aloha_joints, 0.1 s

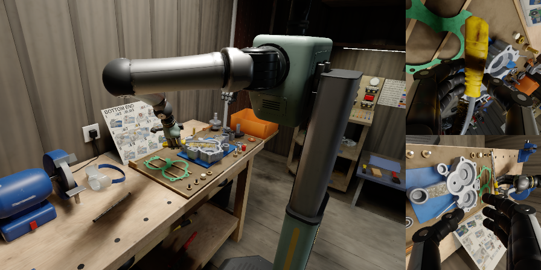R joints 116 81 -122 119 -51 35 47, 426 -243 305, 0 71 -70, 0 70 71, 27, tips 0 -23 145, 23 22 147, 0 22 147, -23 22 147. L joints 85 50 -111 113 -37 -2 -89, 487 96 149, 12 -52 -85, 53 -69 50, 22, tips 0 21 144, 23 -19 146, 0 -19 146, -23 -20 147. Torso joints 917. Base. Camera -198 833 632, 54 -74 -40, -80 -60 4
[1.491, 0.873, -1.938, 1.969, -0.650, -0.034, -1.553, 0.17, 0.000, 0.021, 0.144, 0.023, -0.019, 0.146, 0.000, -0.019, 0.146, -0.023, -0.020, 0.147, 2.030, 1.417, -2.131, 2.081, -0.899, 0.612, 0.819, 0.22, 0.000, -0.023, 0.145, 0.023, 0.022, 0.147, 0.000, 0.022, 0.147, -0.023, 0.022, 0.147, 0.917, 0.000, 0.000, 0.000]

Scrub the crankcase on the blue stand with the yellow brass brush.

[1.485, 0.758, -1.914, 1.906, -0.617, -0.005, -1.591, 0.06, 0.000, -0.009, 0.129, 0.023, 0.000, 0.139, 0.000, -0.002, 0.140, -0.023, -0.001, 0.140, 2.031, 1.418, -2.130, 2.081, -0.900, 0.613, 0.819, 0.22, 0.000, -0.024, 0.145, 0.023, 0.022, 0.147, 0.000, 0.022, 0.147, -0.023, 0.022, 0.147, 0.916, 0.000, 0.000, 0.000]
